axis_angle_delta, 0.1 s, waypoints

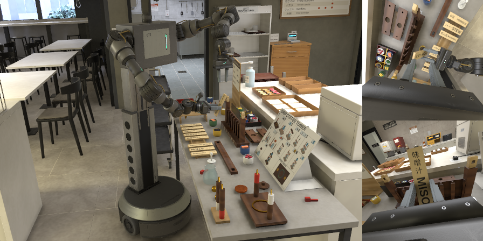R 486 169 207, 50 86 -13, 86 -51 -2, 35. L 518 169 386, 0 0 -100, -47 -88 0, 34. Base. Camera 1722 -1397 855, -66 66 -35, 71 70 -3

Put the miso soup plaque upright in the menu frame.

right position: 1.4 -1.4 3.5; rotation: 0.84 -0.53 0.09 18.4; gripper: 2.6
left position: -0.1 -0.1 0.0
base: 0.0 0.0 0.0
